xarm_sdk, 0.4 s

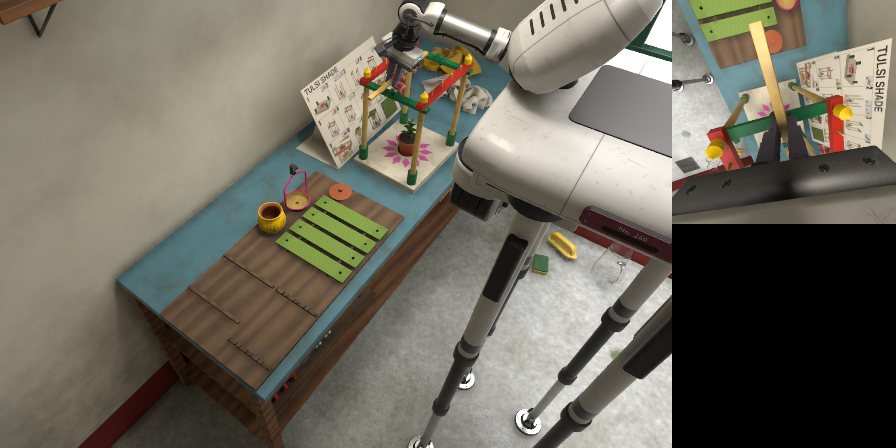R 643 -298 387, 19 0 -98, 98 -4 19, 11. Base. Camera 53 775 1189, 38 -52 -76, -81 -59 -1
arm.set_servo_cartesian([643.1, -297.6, 386.8, 169.0, -0.2, 87.8])
arm.set_gripper_position(85)
base.move(0.0, 0.0, 0.0)

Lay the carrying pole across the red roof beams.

arm.set_servo_cartesian([636.8, -392.4, 375.9, 164.3, 0.1, 86.9])
arm.set_gripper_position(0)
base.move(-0.1, -0.2, 0.0)
